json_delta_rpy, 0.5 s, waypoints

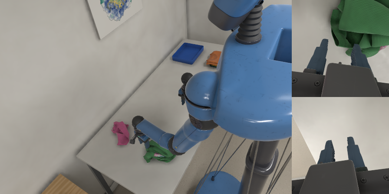R 396 -229 1002, 8 0 -100, 100 0 8, 28. L 531 112 885, 0 0 -100, -97 23 0, 47. Base. Camera -109 700 2086, 50 -54 -68, -82 -55 -16

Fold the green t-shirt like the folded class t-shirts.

{"right": {"position": {"x": -0.4, "y": 0.0, "z": 0.2}}, "left": {"position": {"x": -1.1, "y": -0.1, "z": -28.3}, "rotation": {"roll": 0.2, "pitch": -0.2, "yaw": 0.0}}, "base": {"forward": 0.0, "left": -0.1, "turn_left": 0.0}}
